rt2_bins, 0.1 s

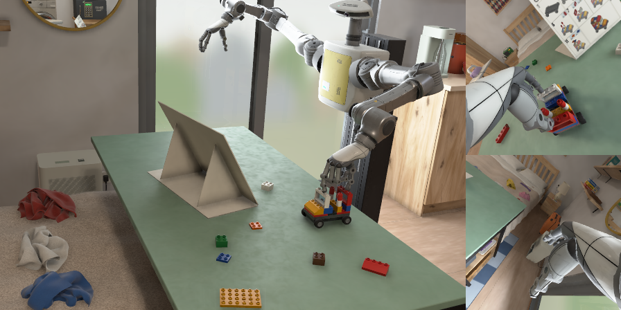R 509 -448 331, 0 1 -100, 100 0 0, 104, tips 9 -10 133, 25 112 135, 6 113 135, -11 113 131. L 550 753 113, 4 1 -100, -100 -5 -4, 43, tips 12 -11 134, 16 -93 135, 7 -47 80, -11 -43 71. Base. Camera 1443 2004 749, -37 -86 -34, -92 38 6

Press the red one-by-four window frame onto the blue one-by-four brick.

0 128 128 128 128 128 128 0 128 128 128 128 128 128 128 128 128 128 128 128 128 129 132 128 131 129 187 128 128 128 128 128 128 128 128 128 128 128 128 128 128 128
